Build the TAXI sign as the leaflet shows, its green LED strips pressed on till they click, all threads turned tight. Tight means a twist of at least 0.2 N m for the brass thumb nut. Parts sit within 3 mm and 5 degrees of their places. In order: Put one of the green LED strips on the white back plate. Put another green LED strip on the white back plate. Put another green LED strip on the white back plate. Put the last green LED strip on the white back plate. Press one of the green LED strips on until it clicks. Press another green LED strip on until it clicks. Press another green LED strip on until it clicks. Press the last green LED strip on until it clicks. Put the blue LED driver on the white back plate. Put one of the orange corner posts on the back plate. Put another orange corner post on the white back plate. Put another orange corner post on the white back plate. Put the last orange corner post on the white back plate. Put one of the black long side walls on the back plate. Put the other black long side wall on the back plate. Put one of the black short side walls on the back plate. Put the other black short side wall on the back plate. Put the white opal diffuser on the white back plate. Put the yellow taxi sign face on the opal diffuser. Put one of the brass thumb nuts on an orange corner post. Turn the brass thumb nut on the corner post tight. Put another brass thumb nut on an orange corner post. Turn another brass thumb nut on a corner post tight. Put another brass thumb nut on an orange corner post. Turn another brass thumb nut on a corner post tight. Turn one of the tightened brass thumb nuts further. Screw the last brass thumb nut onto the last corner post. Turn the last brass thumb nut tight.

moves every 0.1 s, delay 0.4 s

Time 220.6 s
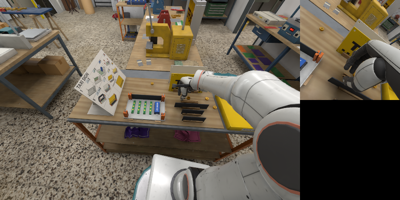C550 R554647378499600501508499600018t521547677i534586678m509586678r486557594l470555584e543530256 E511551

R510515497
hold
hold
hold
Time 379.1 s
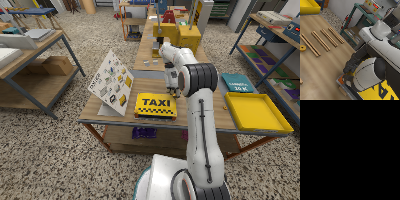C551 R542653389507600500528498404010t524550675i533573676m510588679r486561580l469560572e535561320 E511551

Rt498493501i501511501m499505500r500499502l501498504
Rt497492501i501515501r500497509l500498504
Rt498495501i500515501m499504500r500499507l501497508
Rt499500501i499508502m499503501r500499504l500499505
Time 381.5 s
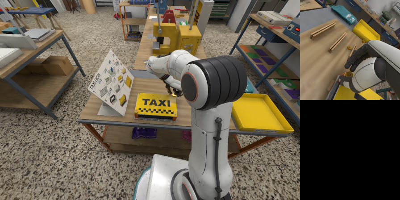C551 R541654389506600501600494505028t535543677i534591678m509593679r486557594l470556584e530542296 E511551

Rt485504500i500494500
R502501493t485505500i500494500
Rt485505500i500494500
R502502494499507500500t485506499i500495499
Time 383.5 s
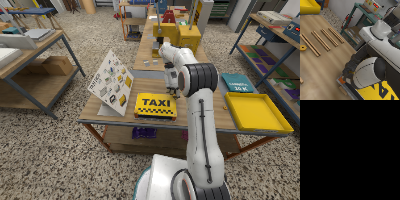C551 R542653389507600501528499404003t528555676i533568676m510590678r486558583l470558575e535561319 E511551

Rt500499500i500501500m500501500
Rt499499500i500502500m500502500
Rt499499500i500503500m500503500
Rt499498499i500504500m500503500
Rt496490500i501517502m500510501r500499503l500499502
Rt494488500i501523502m499511501r500497505l502496505
Rt495492501i501523501m499511501r500499508l501497505
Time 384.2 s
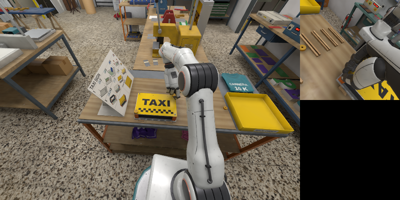C551 R542653388507600501528499404007t529552677i534569676m510591678r486558582l469559574e535561319 E511551

Rt497498500i498512500m499508501l501498504
Ri499500500r500500503
Rt499501500i499495501r500500503l501500502
Ri500495500m500503501l501500503
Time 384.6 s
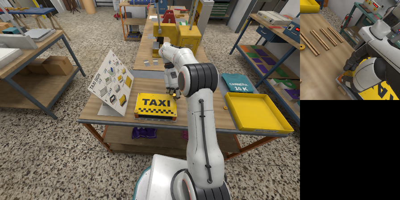C551 R541654388506600500528499404027t525543677i535586678m509598677r486557585l469557576e535561319 E511551

Rm500502501r500501502
Ri500499500r500501502l500500502
Rm501501502l500501502
R501500499500495500500
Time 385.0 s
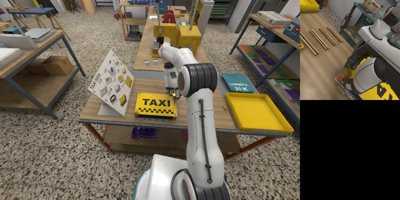C551 R541654388506600500528499404036t522541677i534594678m508602677r486556591l470555581e535561320 E511551

R501501499499484499500m501500502
R501501499499473499500
R501501499499464500500
R501500499498459500500
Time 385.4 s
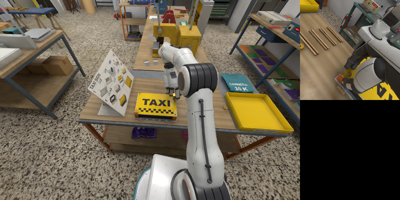C551 R541654388506600500528498404034t522541677i533592678m509602678r486557594l470555584e535561320 E511551

R501500499498457499500
R501500499499457499500
R500499498498458499500m500498499
R499499497498461499500t494502499m500496499
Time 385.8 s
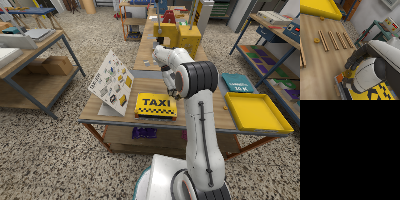C551 R541654388505600500567496426033t522541677i533591678m509599678r486557594l470556585e531557315 E511551

R499499496498467500500t489502499m500495499
R500499494498475500500t488504500i500494500m500494500
R500499493499488500500t487502500m500494500
R501500492t486502500i500494500m500494500
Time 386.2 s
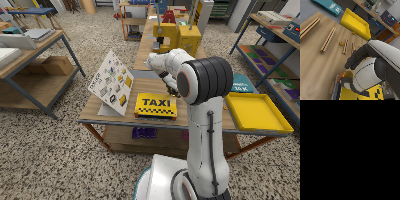C551 R541654389506600500598494481034t531541677i533591678m509600679r486557594l470556585e529546302 E511551

R501501493499499500500t485502500i500494499m500494499
R502501493i500494500m500494500
Rt485502500i500495500m500499500
R502501493t485503500i500495500
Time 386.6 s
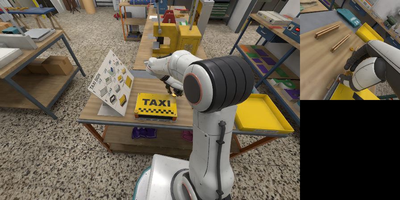C551 R541653389506600501599494510022t536546676i533586678m509593678r486557594l470556585e531541293 E511551

Rt485504500i500494500
R502502493499506500500t485504500i500494500
R502502496500517500500t495502499i499497499m499497499
R502502496500528500500t498511496i497493496m499493497r500500497l500500497
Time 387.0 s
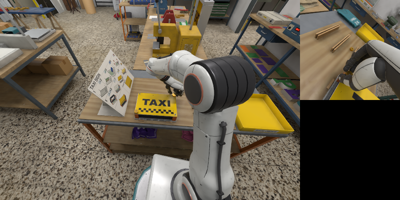C551 R541653389505600502599494510016t537547677i534579678m509590679r486557594l470556585e531540292 E511551

R502502495501537500500t500519493i497490495m499490496r500500496l501500496
R502502495501542500500t502523492i497488495m500489495r500500496l501501496
R501502495501545501500i497489496m500490496r500500496l501501496
R501501494502544501500r500500496
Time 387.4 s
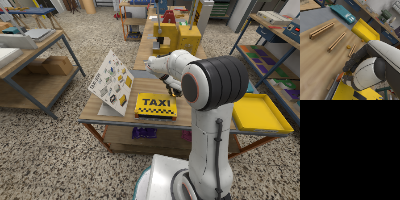C551 R541653389506600501600494494014t523548677i535578679m509589678r486557594l470556585e530542295 E511551

R499501494502543501500i497494498m499489496r500501496l500501497
R498501494501541501500t503522493r500501496l500501497
R498501494501536502500
R497501494501526502500i499496498m499488495r499501496l500501497
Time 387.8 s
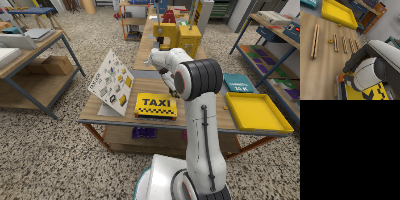C551 R541653389507600502578496437010t522550676i534574677m509589678r486557588l470557579e529551308 E511551

Rt499519493i499496498m499489496r499501496l500501497
hold
R494500496500502501500r500502498l500501498
hold
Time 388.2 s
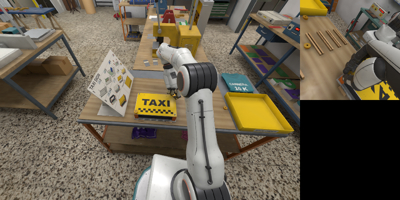C551 R542654388508600501534499406007t524551676i532570676m509589677r486558584l470558576e533560318 E511551

R494501495
hold
hold
Rt500511496i499499499m500494498
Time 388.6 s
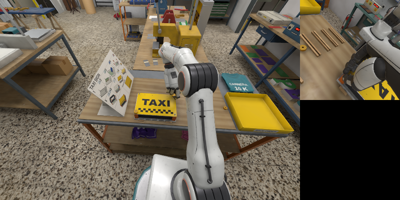C551 R542654388507600501528499404006t524551676i532569675m509589677r486560580l469559572e535561319 E511551

Rt500501500i500499500m500499500
Rt500499500i500501500m500501500
Rt500499500i500502500m500502500
Rt500499499i500503500m500503500
Rt500498499i500504500m500503500
Rt499493500i501515502m500508501r500498503l500499502
Rt497493500i501520501m500509501r500497509l501497508
Rt497494501i500519501m500509502r500498508l501498505
Rt498499501i499510501m500507502l502497505
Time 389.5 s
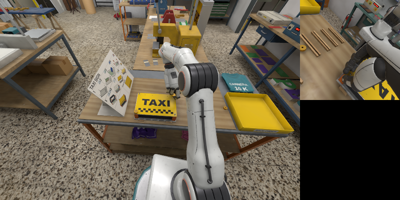C551 R542654388507600501528499404011t524548676i533570675m509591677r486560580l469560572e535561319 E511551

Ri500500501r500500503l501498504
Ri500496501r500500503l501498504
Rr500500503
Rr500500503l500500502
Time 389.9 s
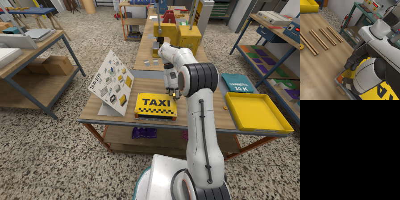C551 R541654388507600501528499404033t522541676i534592677m509597677r486557587l469557578e535560319 E511551

Rr500500503l500501502
R501500499500494500500
R501500499499482500500m500504503
R501500499498468500500
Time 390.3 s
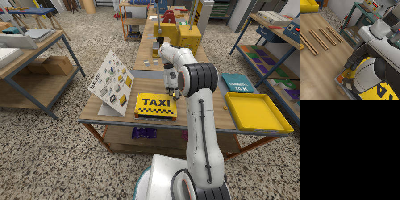C551 R541654388507600501528499404033t521541677i534592678m509598677r486557591l470554582e535561319 E511551

R501501499498458499500
R501501499498455499500
R501500499498461499500
R500500499499472499500i500494500m501494500
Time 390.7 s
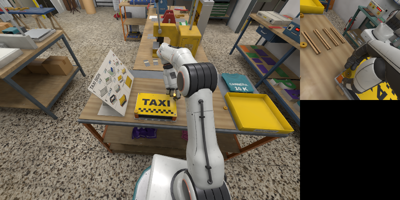C551 R541654388506600500539498408033t521541677i534592678m509599678r486557594l470555584e533559318 E511551

R500499497500486499500m500491498
Ri500494499m500491498
R500500497500500500500i500494500m500493499
Rt494502499i500495500m500494500
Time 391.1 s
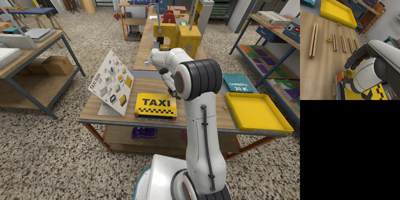C551 R541654388506600500586495448036t525540677i534592678m509602680r486557594l470555584e529551308 E511551

Ri500495500m500495500
Rt494505499i500498499m500498499
Rt495514496i499494497m500495497r500500497l500501498
R500499497500507501500t496522493i498491496m499491495r500500496l501501496
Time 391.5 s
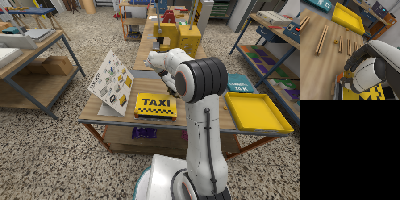C551 R541654388506600501591495459026t527540677i534584678m509591678r486557594l470555584e529548305 E511551

R500499497501520501500t496524492i498490496m499489495r500500496
R499499496501533501500t496519494r500500496l501501496
R498500495502543501500m499488495r500500496l501501497
R497500495502546501500r500500496l500501497
R495501494502542502500t500516495r500501496l500501497
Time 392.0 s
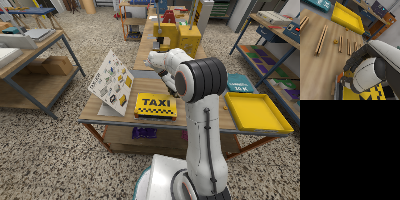C551 R541654388506600501590495456018t528546676i534580677m509589678r486557591l470556582e529549306 E511551

R492501494501531503500r500501496l500501497
R490501495500516504500t498510497i499498500m496484494r499501496l500501497
Rr499501497l500501497
Rt499509497i499496499m496484494r499501497
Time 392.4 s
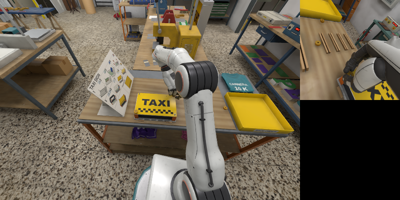C551 R542653389509600502552497415010t525552674i532572674m512594679r486557586l470557578e531558316 E511551

Rt499509497i499495499r500502498
Rm497483494
Rt498506498i500499499m497486494r500501501l500500501
Rt497496501i501508501m497492496r500497504l502497504
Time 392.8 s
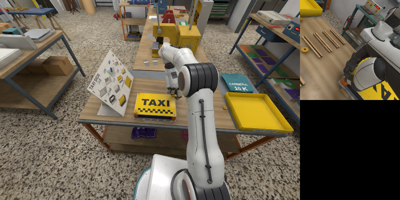C551 R544653388509600501530498405004t525557673i532573675m512592679r486558582l469559574e534561319 E511551

Rt496486503i502516502m497498498r500498507l502496508
Rt496484503i501516502m497499498r500498511l500498506
Rt496485503l500499504
Rt499494501m495493497r500500506l500500502
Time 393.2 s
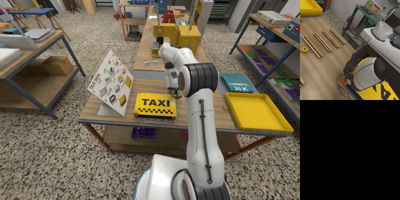C551 R543653388509600501530498405005t525557673i532574676m514592679r486560581l469559573e534561319 E511551

Rt500499500m494491496l501500503
Rt501502500m494489496
Rm494488495l500500502
Rt500501500m494487495l500500502
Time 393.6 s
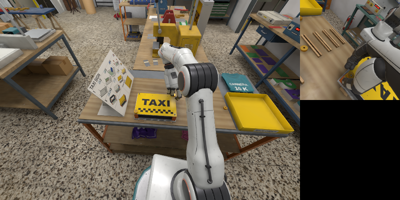C551 R543654388509600501530499405033t521540677i533591678m515598680r486557592l470555581e534561319 E511551

Rm494486495
Rm494485494
R488499496t500499500i500501500m494485495
R487496496499502503500m494485494
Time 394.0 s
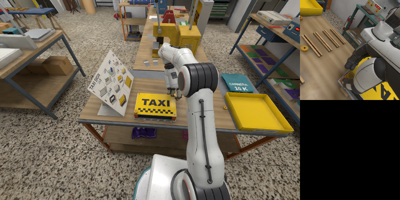C551 R543654388509600501531499405032t521541677i533591678m513598679r486557594l470555584e534560319 E511551

R487491496499499503500m495484494
R486490496499494503500m496484493
R486490496498489503500m496483492
R487492496497488503500m497482491
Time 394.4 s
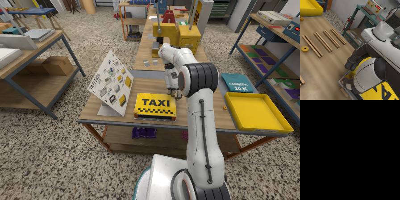C551 R544654388509600501531498405032t521541677i533592678m510597679r486557594l470555585e534560319 E511551

R489493496497487502500m498482491
R490494496497487502500m498481490
R491493496497487502500
R493493496497486502500m499481490
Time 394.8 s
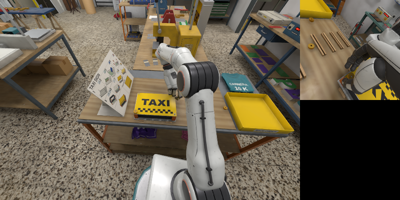C551 R543653388509600502547498412033t521541677i533592678m507596680r486557594l470555585e532558316 E511551

R493492497497486502500m500481490
R494492497497486501500
R495492498497485501500m501482490
R497492498498485500500
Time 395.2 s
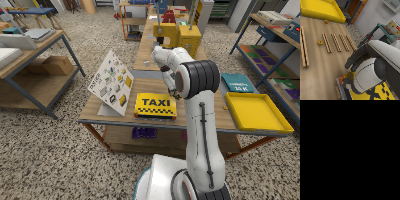C551 R542653388508600502567496426032t521541677i533592678m506594679r486557594l470555585e530555313 E511551

R500496499498485500500t499501500m501503502
R501503500498488500500t500502499m502511506
R501507500499494500500t501508498i500497499m502509505r500500498l500500498
R501508499500497500500t501515496i499493498m501503503r500500496l501500496
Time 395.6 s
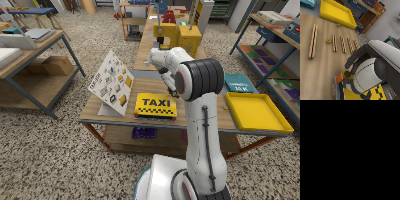C551 R541652388506600501584495445025t522540677i533592678m507581672r486557594l470555585e529551308 E511551

Rt502521494i499490497m500499502r500500496l501501496
Rt501514496i499494499m500501503r500500496l501501496
Rt500507498i500500501m500503504r500500496l501501496
Rt499501501r500500496l500501497
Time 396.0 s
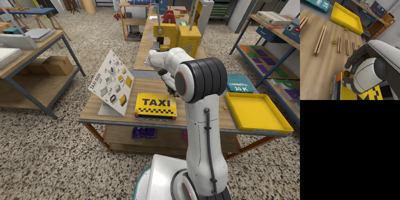C550 R541652388507600500591494459019t522545675i533590677m508582672r486557593l470555584e529548306 E511551

Rt499501500r500501496l500501497
Rt500501500m501502503
Rt500502500i500499500m501501503r499502498
Rt500504500i500498500
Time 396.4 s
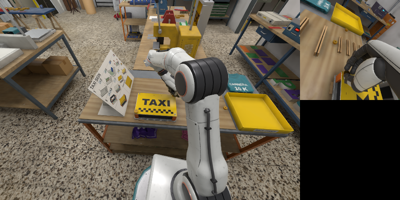C550 R540652388506600500591494459008t523554673i533584676m508582673r486557587l470557578e529548305 E511551

hold
Rt500507498i500497499m500499502r500501499
hold
R502509500500501500500t500508497i500497499m500498501r500501498l500501499
R502509500501510500500
R502509500502524500500t500509498m500498501r499501498l500501498
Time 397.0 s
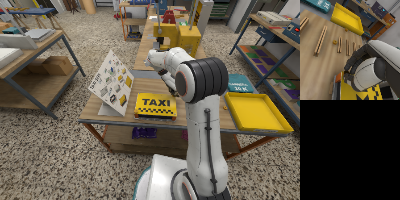C550 R540651388506600501591495459006t523555674i533583676m508581673r486559584l470558576e529548305 E511551

R502509500502536500500
R501509499502545501500t503511496i499498499m500496500r500501498
R500510499503544501500
R499510499503538501500
R499510498501525501500
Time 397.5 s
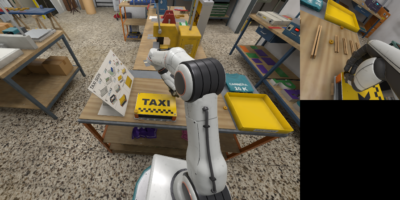C550 R541651388507600501583495445003t520556673i533580675m509581674r486560582l469559574e529551309 E511551

Rr499501499l500500499
R501508498500503501500
hold
Ri500498500r500500499
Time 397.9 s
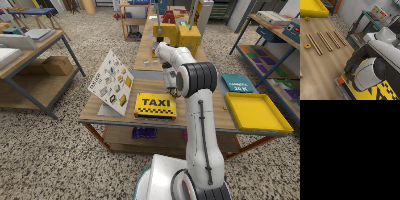C550 R541651388507600501536498407004t517557673i532578675m509585676r486561581l469559573e533560319 E511551

Rt505505499i500500501m499494498r500499501l501500501
Rt504495502i501506502m500500499r500498506l502497504
R501508498t503485504i501511502m500506501r500497511l502496508
Rt503483505i501512503m500507502r500498506l501498506
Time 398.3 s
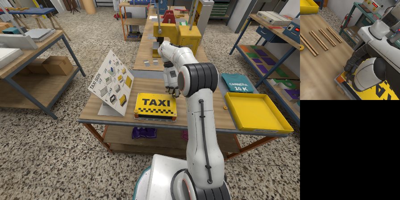C550 R541652388507600501527499404003t518558672i532580675m509585677r485561580l468559572e535560319 E511551

Rt503480505i501509502m500506502r500500503l500499504
Rt503477506i500503501r500500503l500500502
Rt503475506l501500503
Rt504473506i500499500r500500503
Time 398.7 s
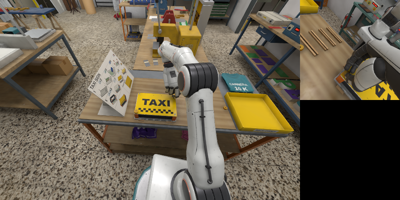C550 R540652388507600501527499404009t520557672i533587677m509588677r486558588l470555579e535560319 E511551

Rt504471506r500500502l501500502
Rt504469506r500499502l500500502
Rt501487502
Rt498509499
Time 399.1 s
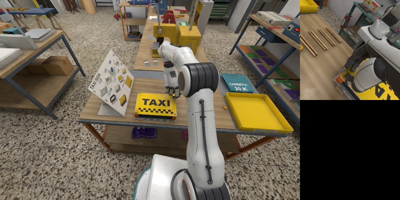C550 R540651388506600501527500404017t520554673i534592679m509592678r486558591l470555583e535560319 E511551

Rt498515498
R501500499500490500500t498512498
R501500499499477500500
R500500498498465499500
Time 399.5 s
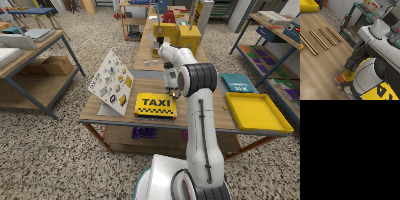C551 R541653388507600500527498404044t524526679i534592678m509592678r486557594l469555585e535561319 E511551

R500500498498456499500t500501500
R500499499498457499500
R501499499498463499500i500497500m501502502
R500499498499476499500i500493500m500496501
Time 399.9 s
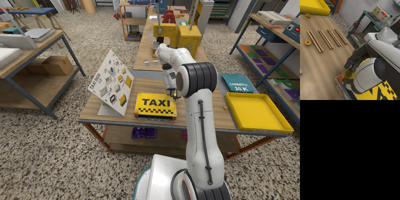C551 R541654388506600500549497413029t521540677i534592678m509590677r486557594l469555585e533559318 E511551

R499499497500491500500m500495500
R500500497500498500500i500493499m500493499
R500500497i500493500m500498499
Ri500494500
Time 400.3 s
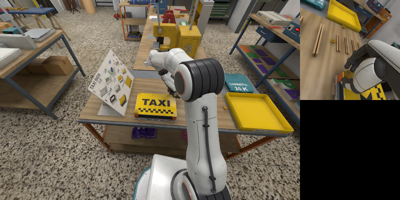C551 R541654388506600500590495456030t526539677i534590679m509591678r486557594l469555585e529550307 E511551

R499500497500501500500t494503499i500499500m500497499
Rt495512497i499496497m499492497r500500498l501501498
Rt496520494i498492496m499489495r500500496l501501496
R500500497500510501500t497525493i497490496m499486494r500500496
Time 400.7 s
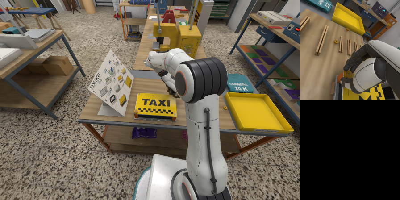C551 R541654388506600501591494460024t527540677i534581679m509589679r486557594l469555585e529549305 E511551

R499499496501524501500i498491497r500500496l501501496
R498499496502537501500r500500496l501501496
R497500495503546501500i499494498m498484494r500501496
R496501494502546502500m498483493r500501496l500501497
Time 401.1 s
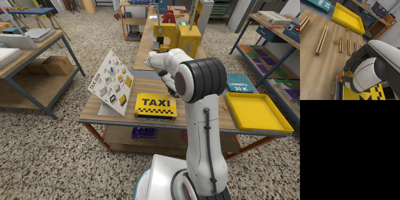C551 R541654388507600501591494458016t529547676i534579677m509588679r486557591l470556582e528549305 E511551

R494501494502540503500
R490502494501527503500t498510496r500501496l500501497
Rt498510497i499496499m496481493r500501496l500501497
Rm495482493l500501497
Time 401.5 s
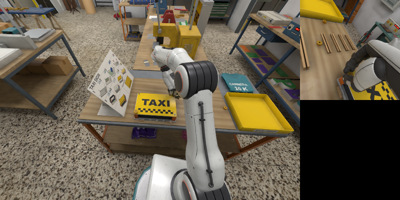C551 R542653389509600502556496417008t525552674i532572675m511592680r486558586l470557577e530556314 E511551

Rt499510497i499495499m495482493r499502498l500501498
Rt499511496i499494498m495481493
R486502496r499502499
Rt499510496i499495498m496481493
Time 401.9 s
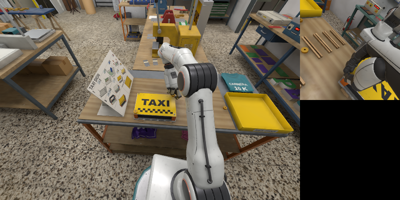C551 R543653388510599501530498405003t525557673i532573676m513590680r486559581l469559573e534561319 E511551

R486502496500504504500t498503499i500501500m497487494r500499502l501499502
Rt497491502i501513502m496496497r501497509l501497508
Rt496484503i502518502m495501497r501498508l500498508
Rt495483503i501516502m495501498l500499505
Rt497489501i500507500m495496496r500500503l500500502
Rt499497500i500502500m494494496r499500503l501500502
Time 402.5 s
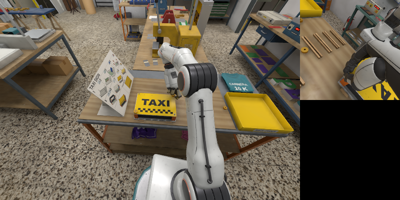C551 R543653388510600501530498405003t525557674i532573676m514590680r485560580l469559573e534561319 E511551

Rt500501500m494492496r499500503l501500502
R488499495m494491496r500500503l501500502
Rm494490496l500499502
Rm493489496r500499502
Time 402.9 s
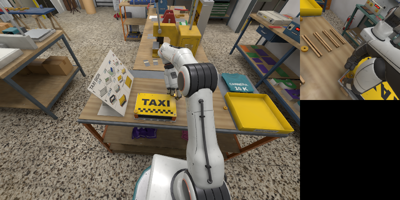C551 R543654389509600502530499405033t521540677i534591678m514597680r486558589l469557580e534561319 E511551

Rm494488495
Rm494487495l501500501
R487498496
R493495498
